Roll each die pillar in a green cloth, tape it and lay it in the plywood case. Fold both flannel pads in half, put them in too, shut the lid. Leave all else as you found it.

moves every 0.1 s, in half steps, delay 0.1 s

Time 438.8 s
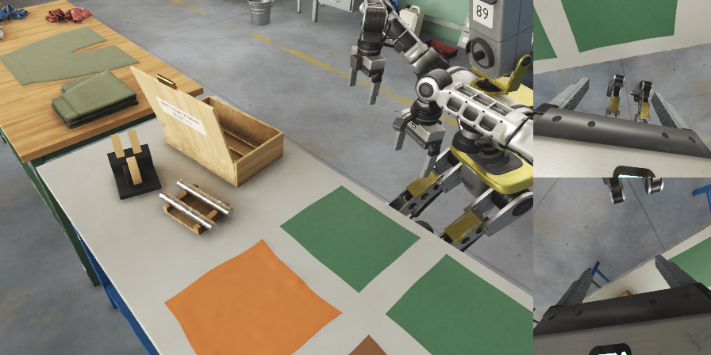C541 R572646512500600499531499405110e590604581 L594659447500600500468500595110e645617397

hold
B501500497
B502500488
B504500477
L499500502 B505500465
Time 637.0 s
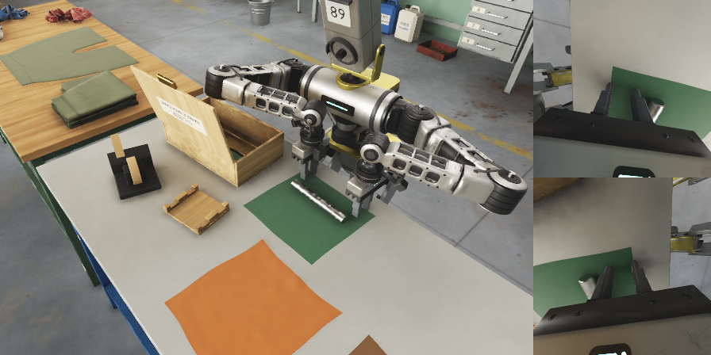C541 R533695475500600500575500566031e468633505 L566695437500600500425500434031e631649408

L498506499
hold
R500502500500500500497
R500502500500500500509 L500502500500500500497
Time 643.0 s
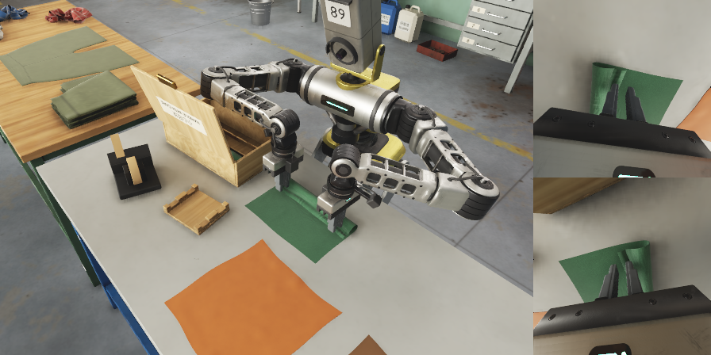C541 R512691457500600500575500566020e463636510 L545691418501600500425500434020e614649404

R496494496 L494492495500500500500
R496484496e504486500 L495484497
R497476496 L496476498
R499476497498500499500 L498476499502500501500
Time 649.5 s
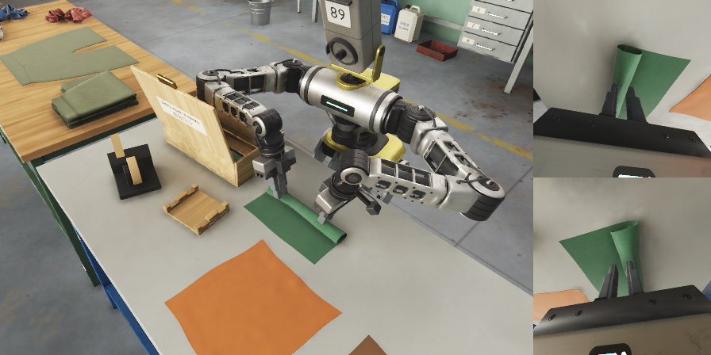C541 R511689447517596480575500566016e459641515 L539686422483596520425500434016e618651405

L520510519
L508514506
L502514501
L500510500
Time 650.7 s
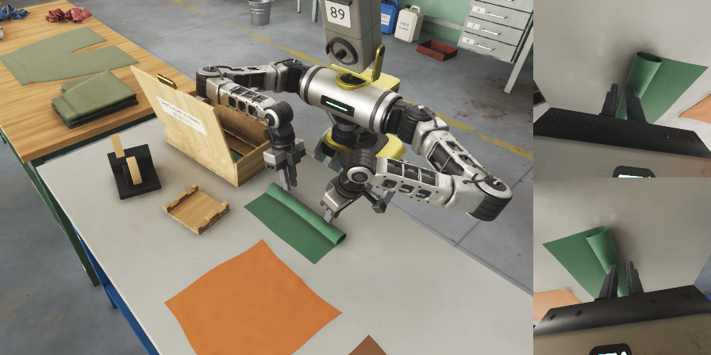C541 R518687453517597480575501566016e459639516 L543689426483596520425500434016e623652406

R502514501
R498510499 L498500499
R496504496 L496500496
R490500493 L491500491
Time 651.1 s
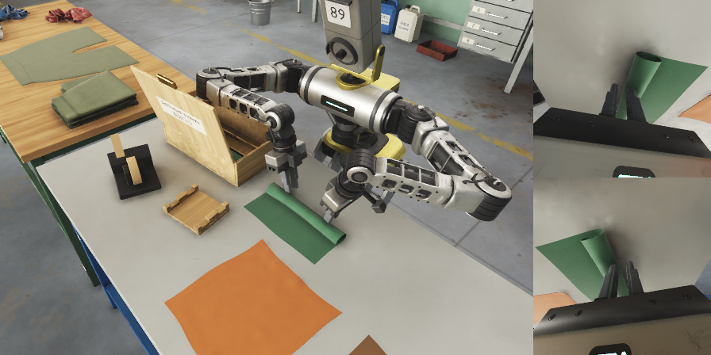C541 R519689454517597480575500566016e459640516 L543689426483596520425500434016e623652406

R489500490 L489500490
R487500489 L489500490
R489500490 L489500490
R489502490 L488502492
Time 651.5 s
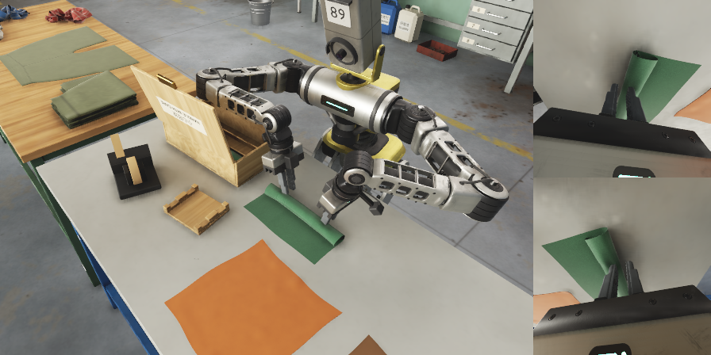C541 R516689452517596480575500566016e459640516 L541689424483596520425500434016e621652405

R489502490 L487502489
R489502490 L489502490
R489504490 L489502490
R489504490 L489502490
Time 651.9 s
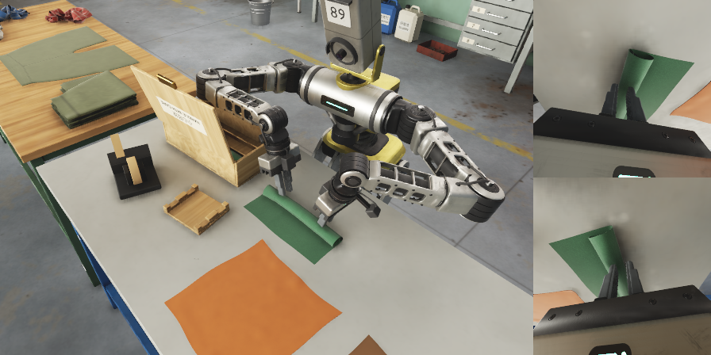C541 R514689450517596480575500566016e459640516 L538689422483596520425500434016e618652405

R487504489 L489504490
R489506490 L489504490
R489508490 L489506490
R489508490 L488508492
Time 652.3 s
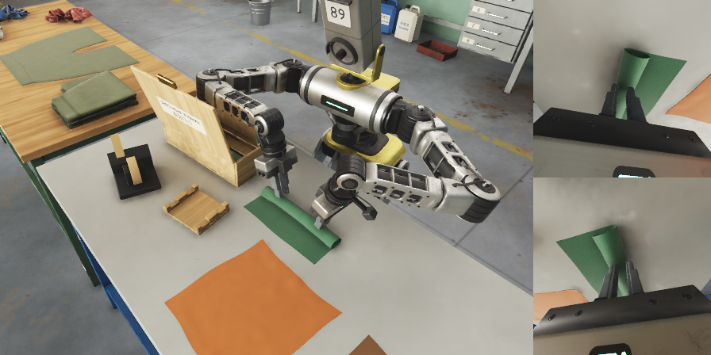C541 R512689447517596480575501566016e459641516 L536689419483596520425500434016e616652405

hold
L498506499
hold
hold
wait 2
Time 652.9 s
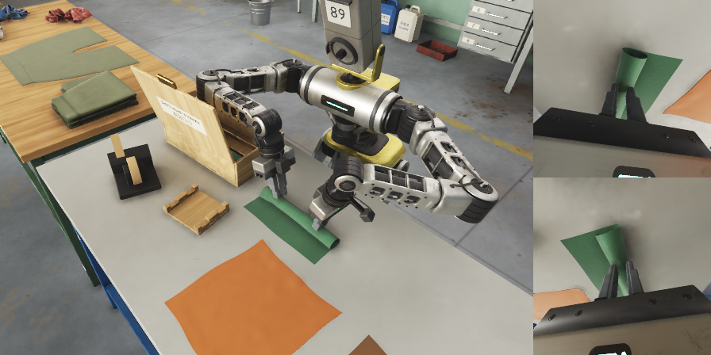C541 R510689446517596480575501566016e459641515 L535689419482596520425500434016e615652404

hold
hold
hold
hold
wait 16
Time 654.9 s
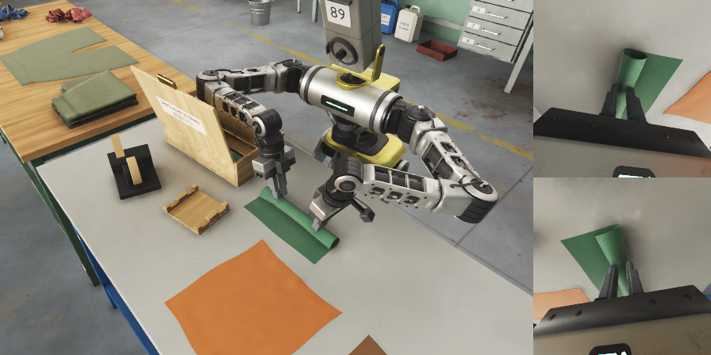C541 R510689446517596480575501566016e459641515 L535689419482596520425500434016e615652404

hold
hold
hold
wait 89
R500506500501500498503 L500502500501500498503
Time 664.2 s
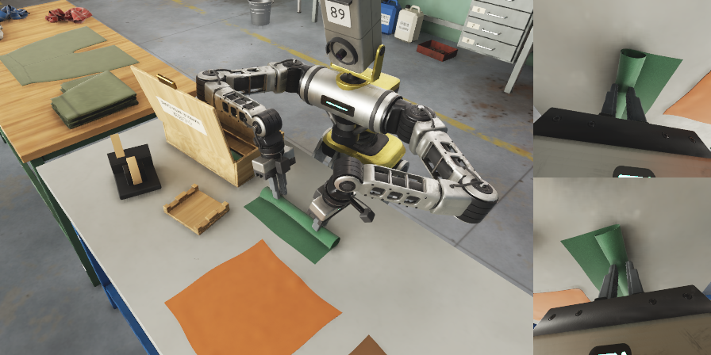C541 R510689446517596480575501566016e459641515 L535689419483596520425500434016e615652404

R498504499501500498510 L498500499501500498510
L498498499
R500502500500500500511 L498496499500500500510
R501504498 L498500499
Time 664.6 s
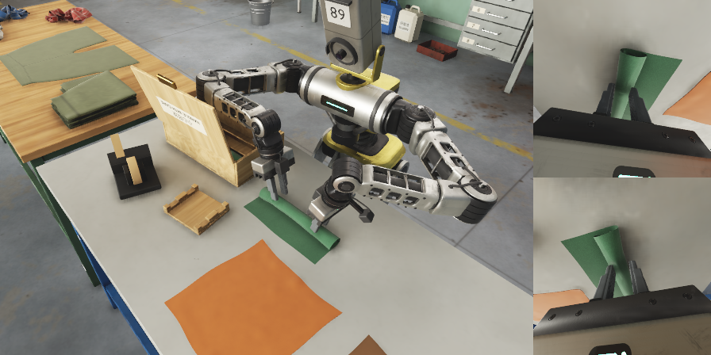C541 R510689446518596480575500566026e459642516 L535689418483597520425501434026e614652404

R499506497 L498506499
R498508499 L501510498
R500510500 L500510500
R500512500e500498500 L500512500
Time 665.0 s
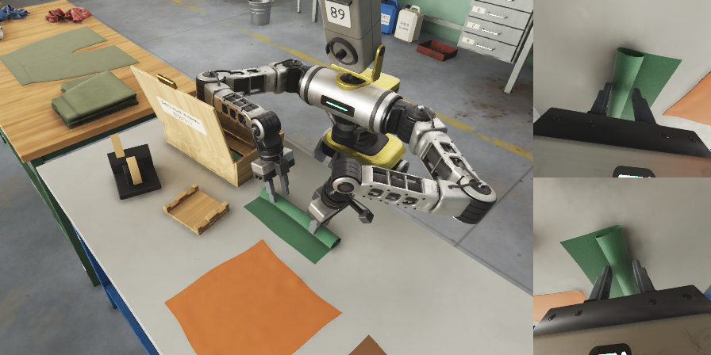C541 R510690446518596480575500566037e459642515 L534690418483597520425501434036e614652404

R502512501 L500514500
R500512500 L500514500
R500510500 L502510501
hold
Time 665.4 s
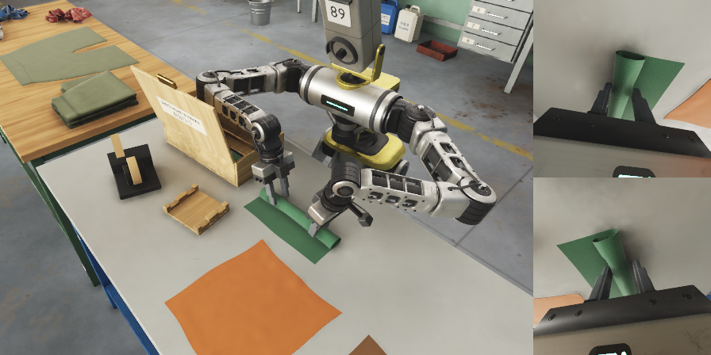C541 R510693446517596480575500566037e458642515 L534693418483597520425501434036e614653404

L500502500
hold
R500502500
R500502500500500500485 L500500500500500500490
L500500500500500500490
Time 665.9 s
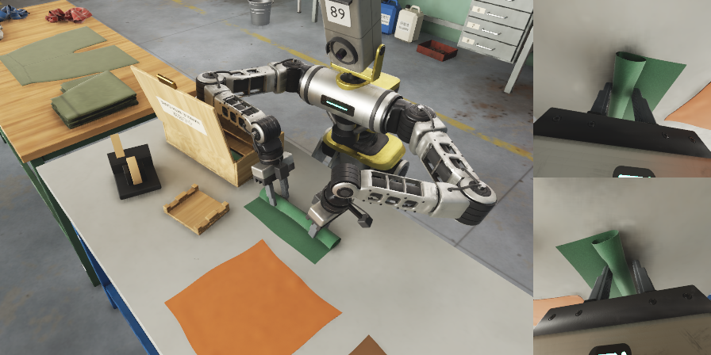C541 R510693446517596480575500566037e458643515 L534693418483597520425501434036e615653404

L500500500500500500494
hold
hold
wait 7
R506500505 L504500504
